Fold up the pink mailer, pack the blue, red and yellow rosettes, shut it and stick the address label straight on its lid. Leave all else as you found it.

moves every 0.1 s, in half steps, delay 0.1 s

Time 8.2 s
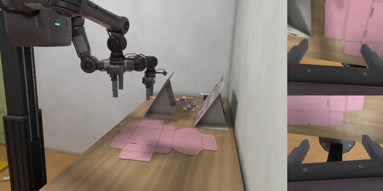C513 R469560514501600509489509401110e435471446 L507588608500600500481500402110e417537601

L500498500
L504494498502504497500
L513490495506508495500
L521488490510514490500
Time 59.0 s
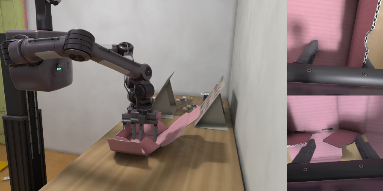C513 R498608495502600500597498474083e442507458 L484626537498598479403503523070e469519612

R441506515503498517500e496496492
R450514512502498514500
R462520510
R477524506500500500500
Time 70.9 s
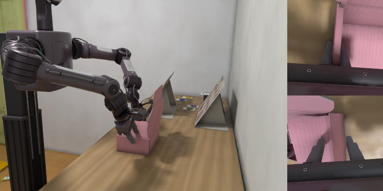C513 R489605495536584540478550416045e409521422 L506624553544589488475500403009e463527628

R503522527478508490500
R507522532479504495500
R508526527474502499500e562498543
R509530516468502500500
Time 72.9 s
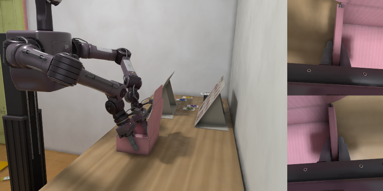C513 R491620498546588489474501403009e433526443 L505624552544589488474500403009e463527628

R500504500499500502500
hold
hold
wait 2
R500512500502500501508
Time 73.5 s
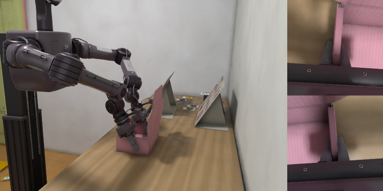C513 R491620498546588488474500403009e434526444 L505624552544589488474500403009e463527628

R500520500
R500528500
R500536500
R500540500
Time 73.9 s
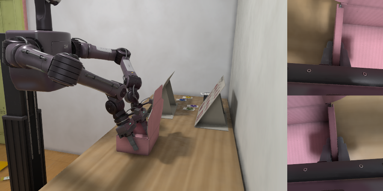C513 R491621498546588488474500403010e434526444 L505624552544589488474500403009e463527627

R500532500500500500508
R500532500
R500534500
R501534498
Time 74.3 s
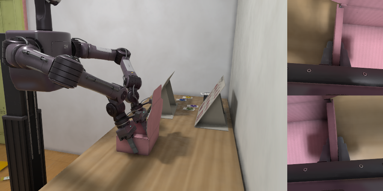C513 R491624498544589488474500403010e434528445 L505624552544589488475500403009e463527627

hold
hold
hold
hold
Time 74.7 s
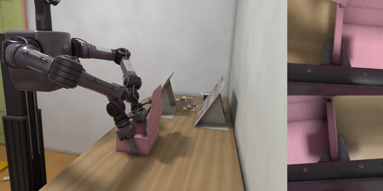C513 R491624498544589488474500403010e434528445 L505624552544589488475500403009e463528627

hold
R501528498499500494540 L500508503499500494540
R501522498499500494540 L500506503499500494540
R501518498499500494540 L500504503500500497540
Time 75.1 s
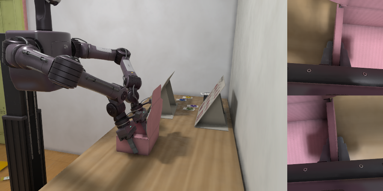C513 R491624498544589488474500403010e434528445 L506624552544589488475500403009e463528627

R501514498499500494540 L500498503500500497540
R502510497499500494540 L495478504499500494540
R502504497499500494540 L485452507498500496540
R498490499499500494535 L474424521500500500540
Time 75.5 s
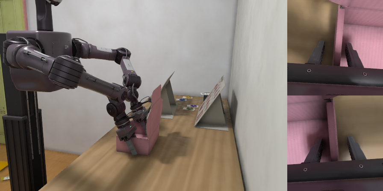C513 R491624498544589489474500403050e433528444 L505621553545588488475500403049e463527629

R491472499 L464412538502500504536e482452543
R481446499 L458422561501494506500
R471428497e491464484 L456440584500486507500
R462428488499500502500 L457460604500480507500
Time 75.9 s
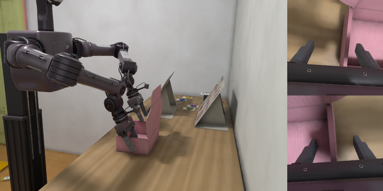C513 R488616498545588488474501403081e432526442 L497604564543590490478500402085e458518639

R460438477501500506500 L460476613501478506500
R461450465501500508500 L461484619501476506500
R460458453501502508500 L463486620501476506500
R458466441501502508500 L463486620501478506500
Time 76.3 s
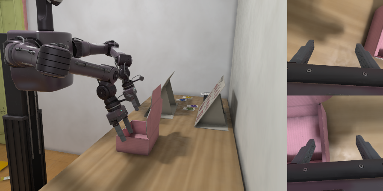C513 R480603492542590489474500403085e427518435 L489598589540592497495499400085e441516657

R454472434503502507500 L460486621501478506500
R454478429503502507500e429484448 L458486620500476507500
R457482426501502508500 L461488619501476506500
R458482424501502508500 L463488620501478506500e387512519
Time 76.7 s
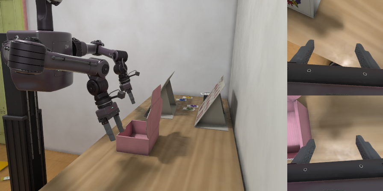C513 R470597477536593490473500404085e412514423 L481595616536593503512499401085e415517670

R457482426501500508500 L461488622501478506500
R457482426503500507500 L461486619499476504500
R459484430503502507500 L461488612501478506500e425486496
R472490456 L476490569500486503500e460478499
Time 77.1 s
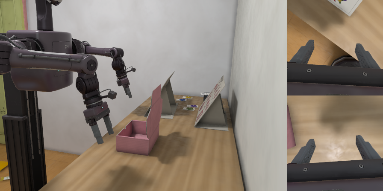C513 R461593461531595491472500404085e393514415 L472593642531595509529499404085e390519673

L494496523
L502500501
R503500500
hold
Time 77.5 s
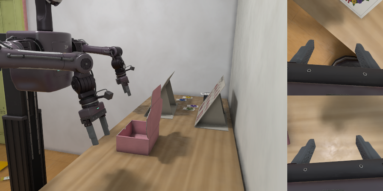C513 R459592458530595492472500404085e386514413 L471592648530595510533499406085e384516672

hold
R494498501
R493496500 L494498498
hold
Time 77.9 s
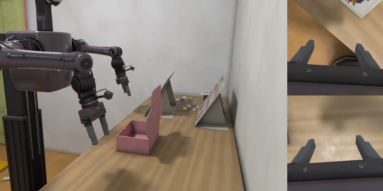C513 R459592458530595491472500404085e386514413 L470592648530595510533500406085e384516672

hold
hold
B500503500
B500510498
B499519497
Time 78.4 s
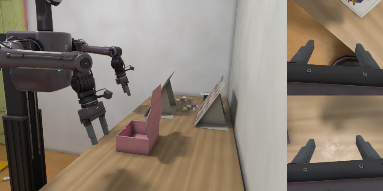C513 R459592458530595491472500404085e386514414 L470592648530595510533500406085e384516672

B499528496
B499537495
R498496506 B499545493
B498551492
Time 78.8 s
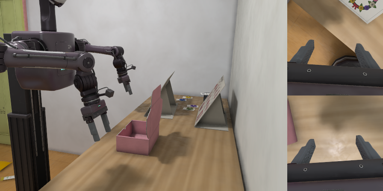C513 R459592468530595491471500404085e386514425 L473591658530595510532500405085e387516684

B498555491
B498559491
B498561491
B498561491
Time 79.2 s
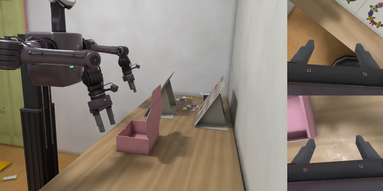C513 R461592489530595490468500405085e387514448 L480592679530595509529500404085e395516707

B498560491
B499558491
B499553492
B498548493
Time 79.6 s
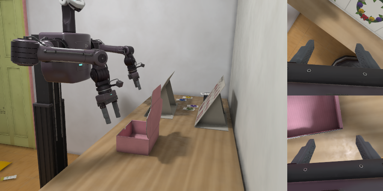C513 R464591513529595489465500406085e389514474 L489592703530595508526499404085e404516732

B498542494
B499534494
B499525496
B499515498
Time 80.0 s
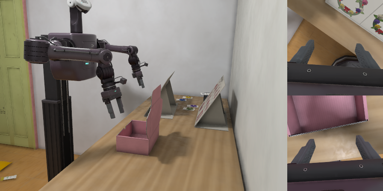C513 R467591530529595489463500407085e390514492 L495592719531595507524499403085e411516750

B500506499
hold
hold
hold
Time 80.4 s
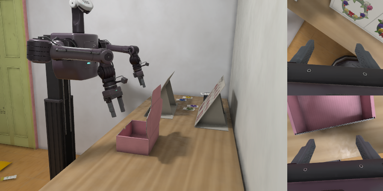C513 R467592533529595489463500407085e390514496 L496592722531595507524500403085e412516754

hold
hold
hold
hold
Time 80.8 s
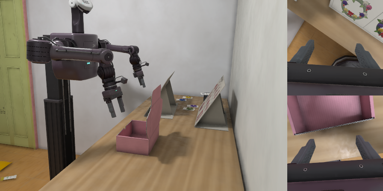C513 R467592533529595489463500407085e391514496 L496592722531595507524500403085e412516754

hold
L520510534500506500500
L542524569500512503500
L551528581499514504500
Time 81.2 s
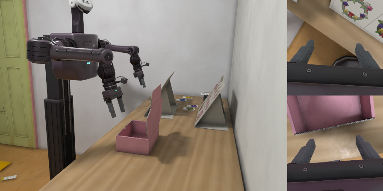C513 R467592533529595489463500407085e391514496 L498593725531595507522500403085e412516754

L552528583500516503500
L551528581499516502500
L549526580500514503500
L549524580502514501500
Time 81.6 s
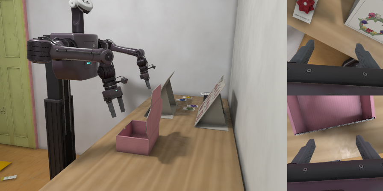C513 R467592533529595489463500407085e391514496 L510600743528596502511499401085e419515754

L550526579502514501500
L550526579500514503500
L546524574500512503500
L527514545500508500500
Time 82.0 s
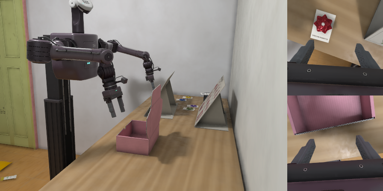C513 R467592533529595489463500407085e391514496 L521606760526597500500500400085e433516752

L507500515
hold
hold
hold
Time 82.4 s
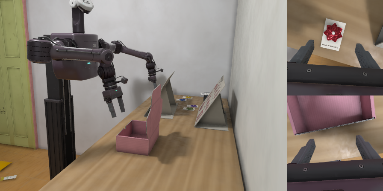C513 R467592533529595489463500407085e390514496 L525608767526597498496499400085e438517751

hold
L500502500
L501500498
hold
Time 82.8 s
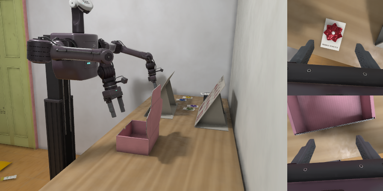C513 R467592533529595489463500407085e391514496 L525608767526597499496500400085e438517751

hold
hold
L509524501500512500500
L522550503500522500500
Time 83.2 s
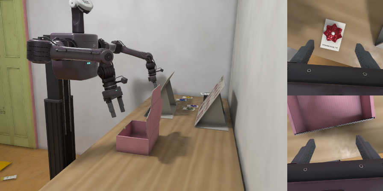C513 R467592533529595489463500407085e390514496 L526608766526596498495499400085e438517751

L525556503501522498500
L517550500501518498500
L507542500500510500500
L501536498
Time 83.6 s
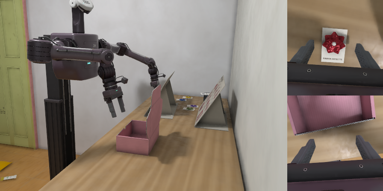C513 R467592533529595489463500407085e391514496 L531621767525597494480499402085e448520747

L500520497
hold
hold
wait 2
L496496499
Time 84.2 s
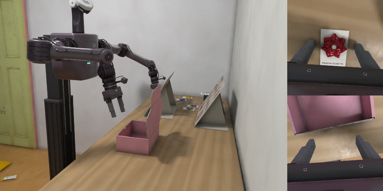C513 R467592533529595489463500407085e390514496 L531625767525597494480499402085e451522745

L496494499
hold
hold
hold
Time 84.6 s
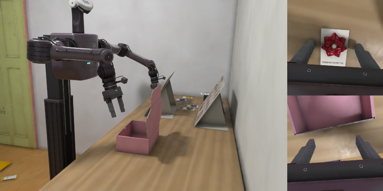C513 R467592533529595489463500407085e390514496 L531624767525597494480499402085e450522746

L498504499501500498470
L498508499
L497506498
hold
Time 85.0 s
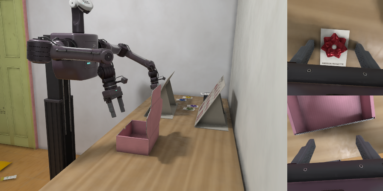C513 R467592533529595489463500407085e390514496 L531626767526596495480500402085e451522746

hold
hold
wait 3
L498496499
L498482499
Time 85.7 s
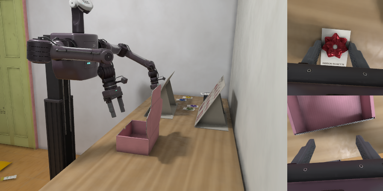C513 R467592533529595489463500407085e391514496 L531626767526596495480500402057e451522746

L497460500
L494432501500492500500
L493412500500482500500
L493400500500478500500
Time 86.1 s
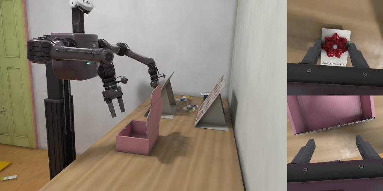C513 R467592533529595489463500407085e390514496 L531618767526596495482500402057e447520747

L492404501499480502500
L493440500499486502500
hold
hold
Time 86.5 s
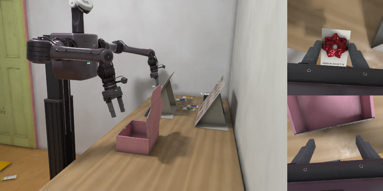C513 R467592533529595489463500407085e391514496 L529600768526597499496500400057e441517750

hold
hold
hold
hold
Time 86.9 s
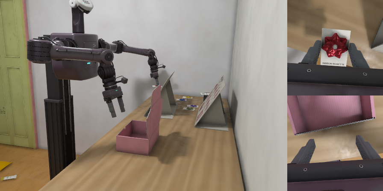C513 R467592533529595489463500407085e391514496 L530600768526597499497500400057e441517750

hold
hold
L473492462501494498500
L445484425501488498500
L433478414501486496500
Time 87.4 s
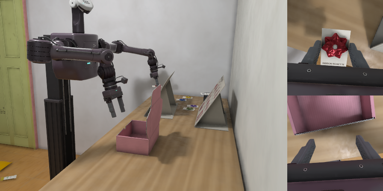C513 R467592533529595489463500407085e390514496 L528600765526597499498500400057e438516751

L433480414501486496500
L437484415500486497500
L439486416498486499500e453500504
L439484416498486499500e460502501
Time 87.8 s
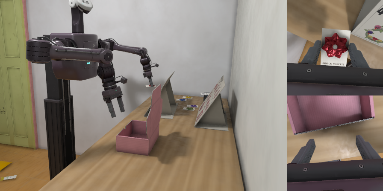C513 R467591533529595489463500407085e391514496 L514596746529596503509501400057e422513754

L437482415500486497500e466500500
L435482415500486497500e471500499
L440484422500488497500
L463490452500492500500
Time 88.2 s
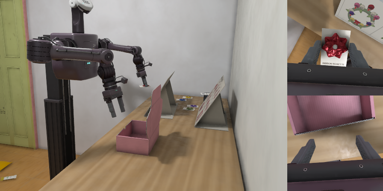C513 R467592533529595489463500407085e391514496 L500592728530595506520500402057e413514754

L487498484
hold
hold
L497498500
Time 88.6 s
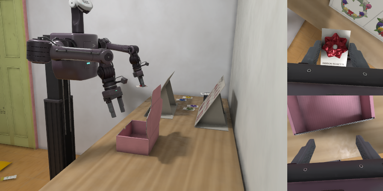C513 R467592533529595489463500407085e391514496 L496591721530595508524500403057e413513754

hold
B500497500
B500489501
B500478501
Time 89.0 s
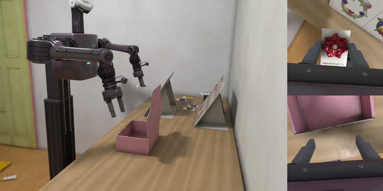C513 R467591533529595489463500407085e391514495 L496591721530595507524500403057e413513753

B500467502
B501456502
L496494492501500498500 B501448502
B501443503
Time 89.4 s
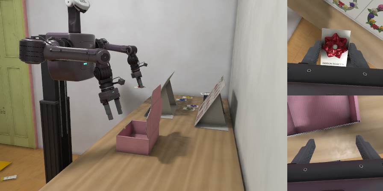C513 R464591521529595489464500407085e387514483 L491591709530595507524500403057e409513741

B501440503
B501438503
B501439503
B500442503
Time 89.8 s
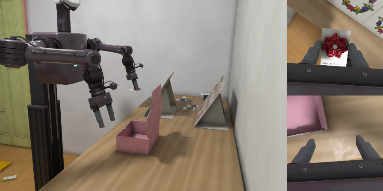C513 R458592496529595489464500407085e382514457 L484591684530595508525500403057e400513715

B500447503
B501454503
B501463502
B500474501
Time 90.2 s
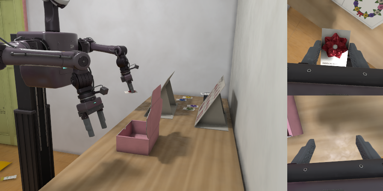C513 R452592473529595490465501406085e377514434 L476591661530595508526500403057e393513693

B500486501
hold
hold
hold
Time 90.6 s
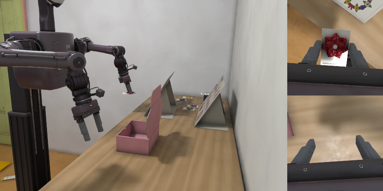C513 R451592466529595490466500406085e376514427 L474591655530595508526500403057e391513685

hold
L498496496
hold
hold
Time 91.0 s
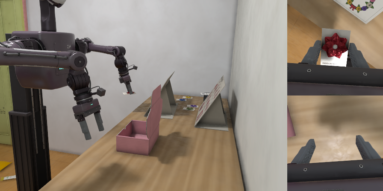C513 R451592467529595489466500406085e376514427 L475591656530595508526500403057e391513686

hold
hold
L514506451500512500500
L533512401500524500500
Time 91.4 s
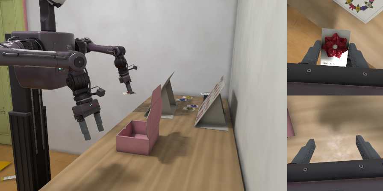C513 R451592467529595489466500406085e376514427 L475591656530595508526500403057e391513686

L537514380500526500500
L533512379500526500500
L523508380500528500500
L512506382500528500500
